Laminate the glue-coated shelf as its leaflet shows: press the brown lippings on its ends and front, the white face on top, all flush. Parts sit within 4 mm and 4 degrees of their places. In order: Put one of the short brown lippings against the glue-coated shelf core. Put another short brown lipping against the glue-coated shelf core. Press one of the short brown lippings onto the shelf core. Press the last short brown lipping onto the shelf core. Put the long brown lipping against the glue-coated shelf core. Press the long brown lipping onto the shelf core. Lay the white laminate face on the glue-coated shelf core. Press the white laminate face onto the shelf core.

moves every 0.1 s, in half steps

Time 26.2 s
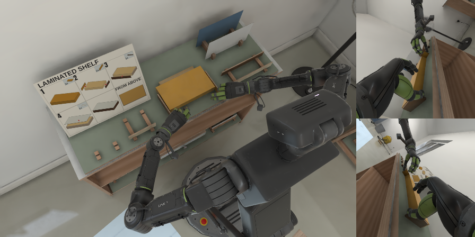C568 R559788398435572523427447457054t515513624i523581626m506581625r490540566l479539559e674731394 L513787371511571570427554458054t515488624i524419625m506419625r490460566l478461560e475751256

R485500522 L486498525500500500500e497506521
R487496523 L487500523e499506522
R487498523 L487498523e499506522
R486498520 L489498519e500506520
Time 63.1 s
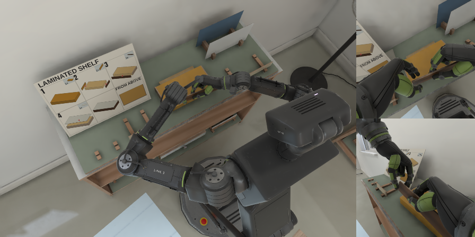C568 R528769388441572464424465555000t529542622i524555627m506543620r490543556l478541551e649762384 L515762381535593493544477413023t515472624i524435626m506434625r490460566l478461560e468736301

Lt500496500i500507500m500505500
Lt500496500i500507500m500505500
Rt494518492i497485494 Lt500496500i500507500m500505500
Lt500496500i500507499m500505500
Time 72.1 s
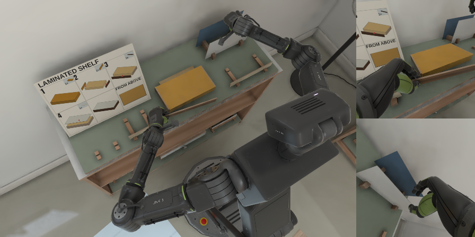C568 R576752470541587529449495586032t515523624i523571626m507570625r490540566l479539560e640724409 L498784369544583533544513411000t515461624i523448626m504446625r490457556l478458551e467737258

hold
L500500500500496500500m502513493
L499504502498492499500e501506507
L500506504498492499500
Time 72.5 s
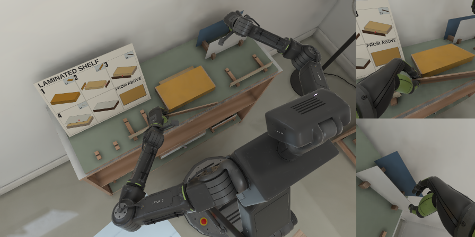C568 R576752470541587529449495586032t515523624i523571626m507570625r490540566l479539560e640724409 L498785369543583534546512412000t513461623i523449626m510446626r490457556l478458551e467738258

L498506508498490499500
L499510506498490499500t508471487i496516492m495515492
L499508506498490499500t515475488i497510494m495518490
L498506504498492499500t518479491i499505498
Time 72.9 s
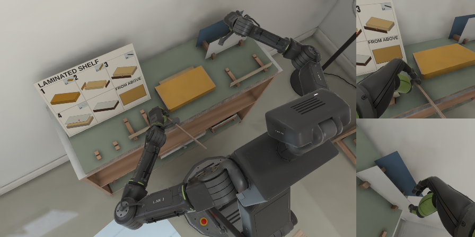C568 R576752470541587529449495586032t515523624i523571626m507570625r490540566l479539560e640724409 L497787371542584536552510415000t499451618i521461620m507443627r490457556l478458551e469741259

L500506504498494499500
L499504502497496501500
L499502502
L502500501500498500500i499506497m499520489
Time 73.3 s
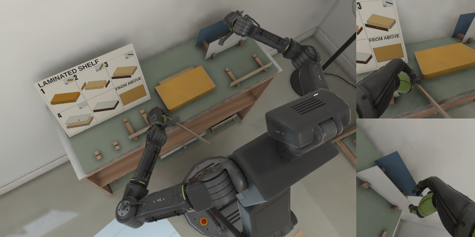C568 R576752470541587529449495586032t515523624i523571626m507570625r490540566l479539560e640724409 L497788372541584536555509417000t498451618i520460621m506443627r490457556l478458551e469743260

hold
hold
L504492500496492498500
L506484501491482496500
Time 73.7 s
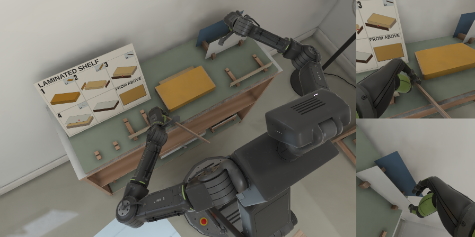C568 R576752470541587529449495586032t515523624i523571626m507570625r490540566l479539560e640724409 L497788372541584536556508418000t498451618i521461621m506443627r490457556l478458551e469744261

L508480502487476494500t520478491m499521489
R503496495 L509480500486474491500
R503488466499500502500 L509486500492472494500
R501482436497500507500 L507492499495472497500
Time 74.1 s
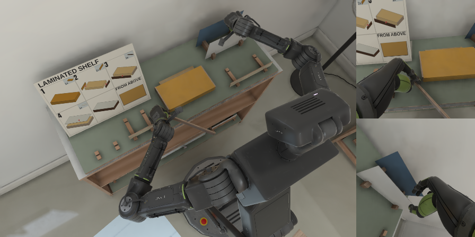C568 R576751467540587529449495586032t515523624i523571626m507570625r490540566l479539560e641724409 L498784373538585536572497431000t498450618i521461621m507443627r490457556l478458551e471748265

R496490414491500516500 L508496497498470499500t520478490i498506496
R493504404485502524500 L505498498501468498500
R492514402482504529500 L505498498501468498500
R492516404479504530500e533522486 L507498499498470499500
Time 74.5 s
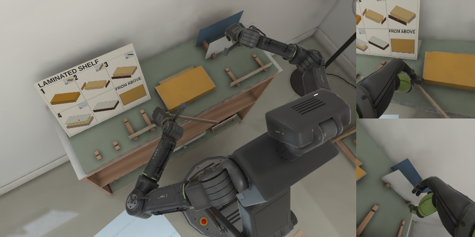C568 R574752448526594521451495587032t515523624i523571626m507570625r490540566l479539560e647728407 L499784372530585544586496449000t498450618i520461621m507443627r490457556l478458551e476755268

R492518404479502532500 L509498500498470499500
R492518404479502532500 L511498501500470500500e527532532
R490518403479504530500 L517502501500470500500e532532537
R492518404481504531500 L522504504500468500500e539536544
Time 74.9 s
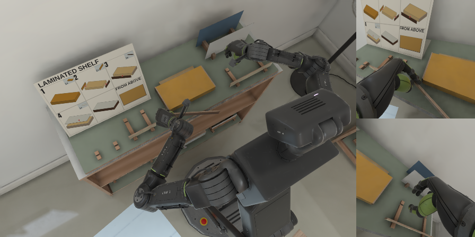C568 R571756427503600506453496588032t515523624i523571626m507570625r490540566l479539560e654734403 L501784373520585549595495470000t498450618i520461621m507443627r490457556l478458551e482762275

R491520405481502531500 L532506506499468502500
R492524408479502530500 L541508508499470502500
R492534417480502528500 L541508508499474502500
R493546429483502527500 L534508507499478502500
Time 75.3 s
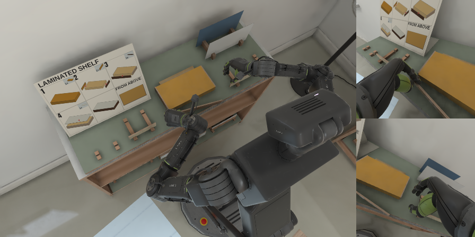C568 R568762407481598492455499589032t515523624i523571626m507570625r490540566l479539560e661741397 L508786375508585552600495492000t498450618i520461621m507443627r490457556l478458551e493771285

R494554451486502525500 L526506505499484502500
R496556472490502517500 L516502503500490500500
R497546488493502510500 L507500499
R498532495496500505500
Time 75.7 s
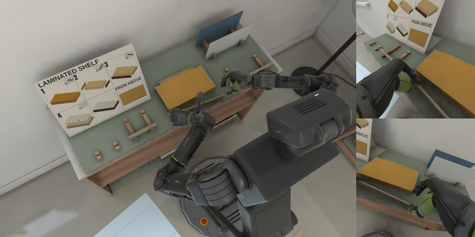C568 R567774399467593484457500590032t515523624i523571626m507570625r490540566l479539560e668747389 L512787376503585552600496501000t498450618i520462620m507443627r490457556l478458551e499773290

R499514497498500504500
hold
hold
hold
R499498497
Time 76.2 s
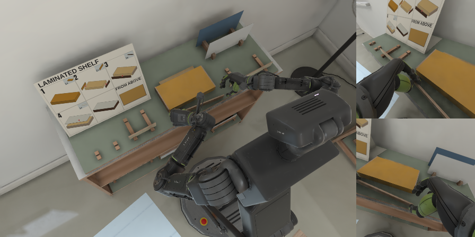C568 R566776399466593483457500590032t515523624i523571626m507570625r490540566l479539560e669747388 L511787376504585552600495500000t498450618i520462620m507443627r490457556l478458551e499773290

hold
L499498497
hold
L499498497
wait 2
R497518497t500504500i500494499m500496500
R495540496500502500500e498512490
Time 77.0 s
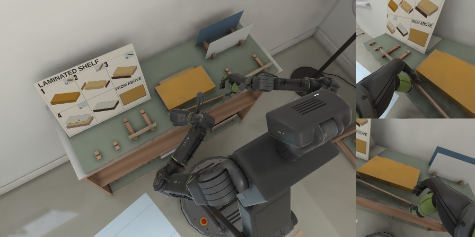C568 R566779399466593483457500590028t515525624i523568625m507569625r490540566l479539560e669748387 L511787376504585552600495500000t498450618i520462620m507443627r490457556l478458551e499773289

R494550493i500494500m500496501
R494546495500502500500t500503500i500496500m500496500
R495542496t500503500i500496500m500495500
R497534497i500495500m500494500
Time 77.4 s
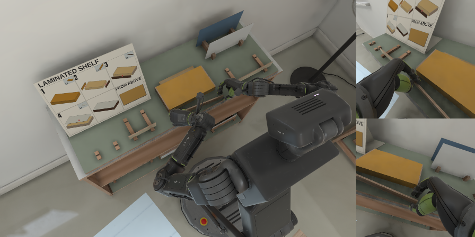C568 R565789399466593484458501591019t515529624i523562625m507563625r490540566l479539560e669752384 L511787376504585552600495500000t498450618i520462620m507443627r490457556l478458551e499773289

R502520496t500503500i500496500m500495500
R501504498t500503500i500495500m500495500
Rt500504500i500495500m500495500
Rt500504500i500495500m500495500
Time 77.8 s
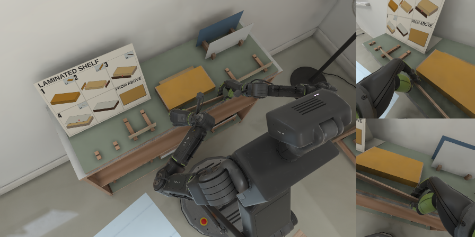C568 R565791398466593484458500591009t515533624i523557626m507557626r490540566l479539560e669753383 L511787376504585552600496500000t498450618i520462620m507443627r490457556l478458551e499773289

Rt500504500i500495500m500495500
Rt500504501i500495500m500494500
Rt500504501i500496500
Rt500501499i500498499m500499499
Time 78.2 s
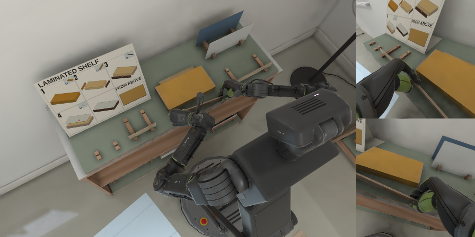C568 R565790399466593484458500591002t515535625i524552626m507552626r490540566l479539560e669753383 L511787376504585552600496500000t498450618i520462620m507443627r490457556l478458551e499773289

Rt501509496i499496498m499496497r500500499l500500499
Rt502516493i498493496m499493495r500500497l501500497
Rt502520492i498491496m499491495
Rt502519493r500500497
Rr500500497l501500497 Lt518478490i498505498
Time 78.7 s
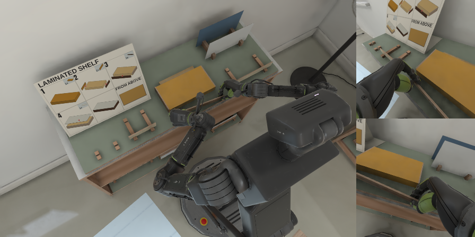C568 R565791398466593484458500591000t515537624i524552625m507552625r491540563l479539557e669753383 L511787376504585552600495500000t498450618i520462620m507443627r490457556l478458551e499773289

L500500496500502500500t515488496i501496502m499513492r500501502l500501501
Rr500500497 L502504492500508500500t513509503i504482505m500497497r500502507l501502505
Rr500500497l500500498 L502506492500516500500t512524506i503469505m500486499r500502506l501503506
L502506492500524500500t512528506i503473503m499486499l501502507e469484472
